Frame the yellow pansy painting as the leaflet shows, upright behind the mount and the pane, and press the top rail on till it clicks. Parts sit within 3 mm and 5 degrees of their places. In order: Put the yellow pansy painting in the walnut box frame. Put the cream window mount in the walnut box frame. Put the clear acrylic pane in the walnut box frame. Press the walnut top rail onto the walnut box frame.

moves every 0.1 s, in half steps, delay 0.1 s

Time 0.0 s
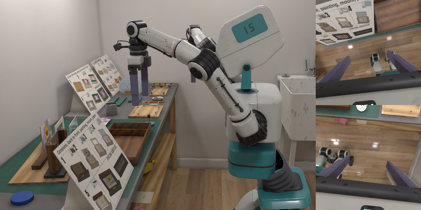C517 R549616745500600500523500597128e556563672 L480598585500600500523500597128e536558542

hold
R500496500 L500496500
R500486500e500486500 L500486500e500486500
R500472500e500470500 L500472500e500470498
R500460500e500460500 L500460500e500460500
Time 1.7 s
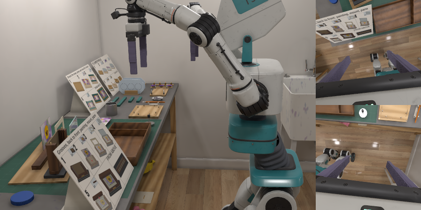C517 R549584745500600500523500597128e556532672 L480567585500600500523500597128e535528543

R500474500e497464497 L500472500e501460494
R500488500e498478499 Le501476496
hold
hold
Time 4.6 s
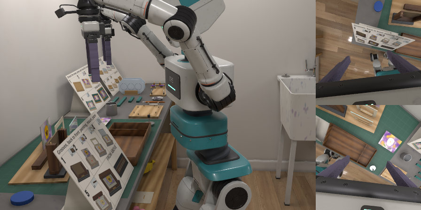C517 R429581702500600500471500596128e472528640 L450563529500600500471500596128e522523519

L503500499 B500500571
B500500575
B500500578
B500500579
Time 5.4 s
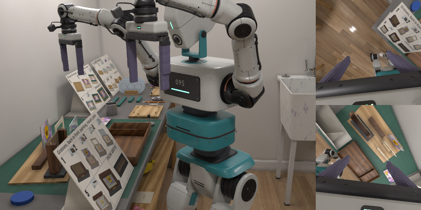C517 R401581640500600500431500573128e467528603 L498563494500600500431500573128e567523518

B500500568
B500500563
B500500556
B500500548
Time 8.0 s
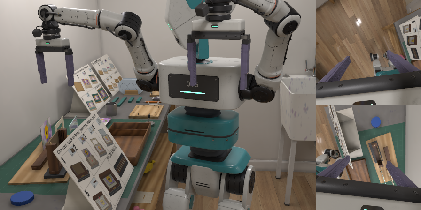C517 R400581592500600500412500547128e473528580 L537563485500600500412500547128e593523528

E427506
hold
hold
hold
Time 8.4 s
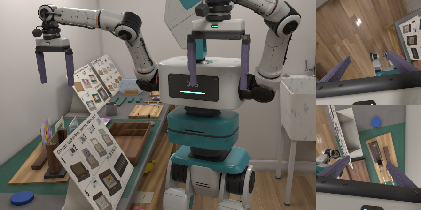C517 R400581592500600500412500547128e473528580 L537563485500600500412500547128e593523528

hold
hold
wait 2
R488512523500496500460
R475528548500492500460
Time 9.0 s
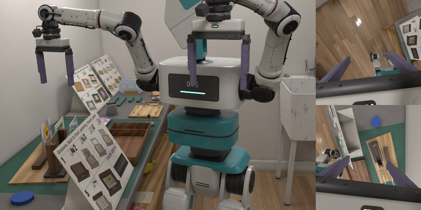C517 R399581592500600500411500546128e472527581 L537563485500600500412500547128e593523528

R459542576500488500460
R451552595500484500500e444490541
R445558605500482500500e435492552
R444560608501482502460e430498556
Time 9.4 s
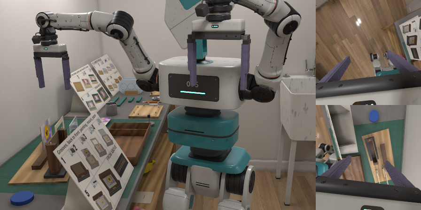C517 R390591610501600500407501537096e459526589 L537563485500600500412500547128e593523528

R442560609501482502460e427504561
R442560609503482501463e425510568
R442560609501482502500
R442560609501482502500
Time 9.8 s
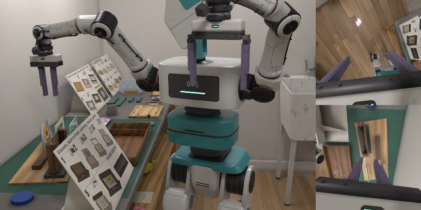C517 R378604633501600500403501524030e443528604 L537563485500600500412500547128e593523528

R442560609501482502500
R442560607501482502500
R440558607501482504500e439550593
R443558604503484503500e446558595
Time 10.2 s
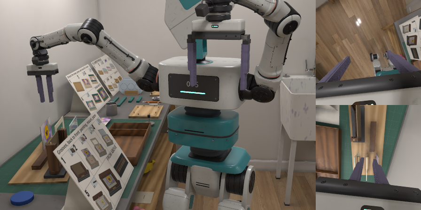C517 R365617657501600499401501510030e427538624 L537563485500600500412500547128e593523528

R450552594503486501500
R459542576501488502500
R471534549501492504500
R484528524501496504500
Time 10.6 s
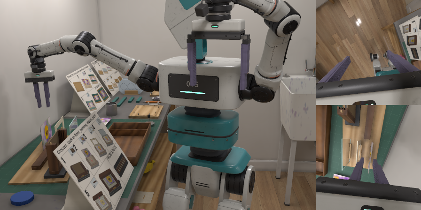C517 R356628676501600500400501500030e419551640 L537563485500600500412500547128e593523528

R494516506501498502500
hold
hold
hold
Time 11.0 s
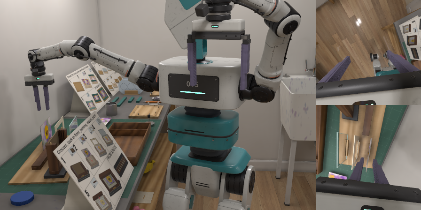C517 R354631677500600500400500498030e419553640 L537563485500600500412500547128e593523528

R498518501
R498540501
R499552503500502500500
R498552501
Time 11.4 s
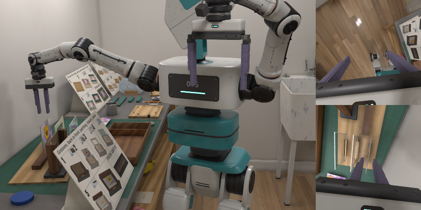C517 R354638677500600500400500499030e417556640 L537563485500600500412500547128e593523528

R498544501501502502500
R498536501
R500528500
R500524500
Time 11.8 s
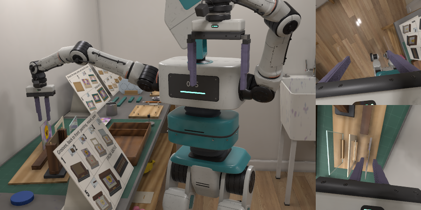C517 R354647677500600500400500500030e416559640 L537563485500600500412500547128e593523528

hold
R500504500
hold
hold
R500500500500500500470
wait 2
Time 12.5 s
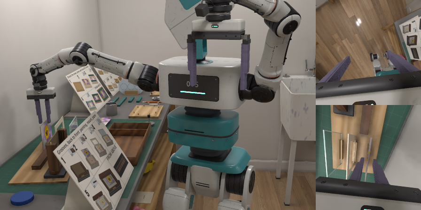C517 R354648678500600500400500500030e416559641 L537563485500600500412500547128e593523528

hold
hold
hold
R499486498
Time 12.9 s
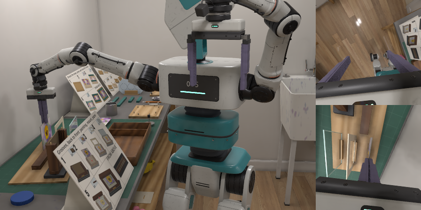C517 R354648678499600500400499500002e416559641 L537563485500600500412500547128e593523528

R499462498
R506442486
R519434460e519444467
R529428434499500498500e532428448
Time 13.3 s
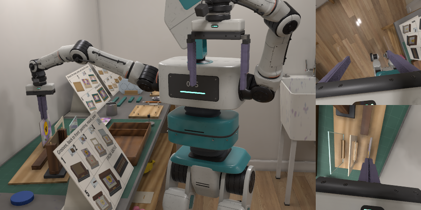C517 R355640675499600500400499500002e419552636 L537563485500600500412500547128e593523528

R539422416497500499500
R544420406
R546418401497502497500
R546418401497502497500
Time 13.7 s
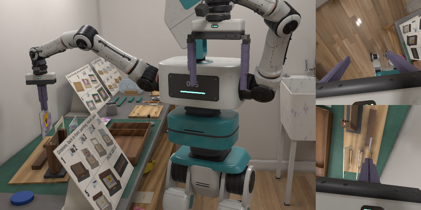C517 R363622657499600499400499500002e430535620 L537563485500600500412500547128e593523528

R544418402
R548426399497500499500e565458441
R550442392495500497500
R550462394
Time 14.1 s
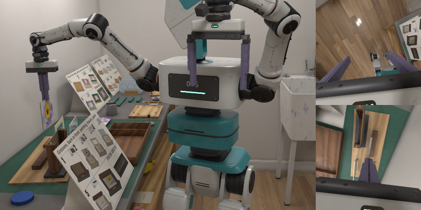C517 R373606635499600497400499501002e444526606 L537563485500600500412500547128e593523528

R544484400
R535502420497500499500
R524514444
R513520469497502499500e513500488
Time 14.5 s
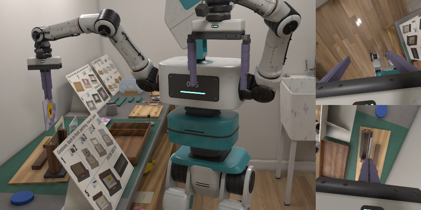C517 R382603616499600496400499501002e454525595 L537563484500600500412500547128e593523528

R507526487
R501522497
hold
hold
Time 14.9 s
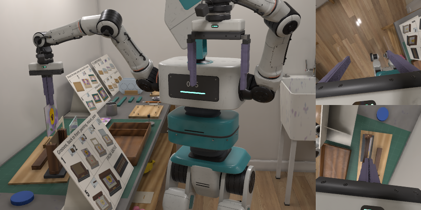C517 R384608613500600495400500502002e454526594 L537563485500600500412500547128e593523528

hold
R503510501500498500500
R504518501500496500500
R503520501
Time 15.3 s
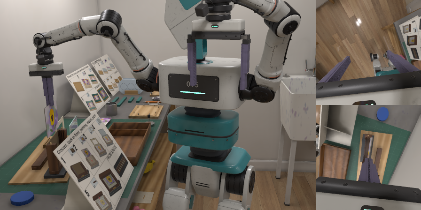C517 R384609613500600495400500501002e454526594 L537563485500600500412500547128e593523528

R500518500
R501516502
R501512504
R501512504
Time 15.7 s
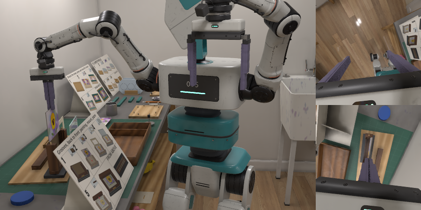C517 R384613613500600495400500500002e453526594 L537563485500600500412500547128e593523528

R499512503
R499510503
hold
hold
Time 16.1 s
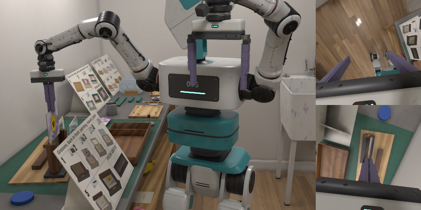C517 R384615613500600494400500500002e452527594 L537563485500600500412500547128e593523528

R501500502
R500502500
R501518497506500500500
R500536494511500501500
R500550494e493518479
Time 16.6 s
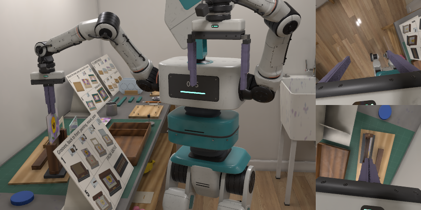C517 R384619612500600498400500500002e452529591 L537563485500600500412500547128e593523528

R499556496506500500500e488516487
R499560498
R500562500
R500558500
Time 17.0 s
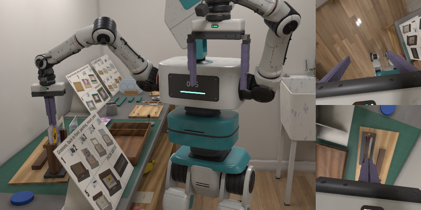C517 R384632612500600500400500500002e448533589 L537563485500600500412500547128e593523528

R501552502
R501538502
R500526500
R500514500
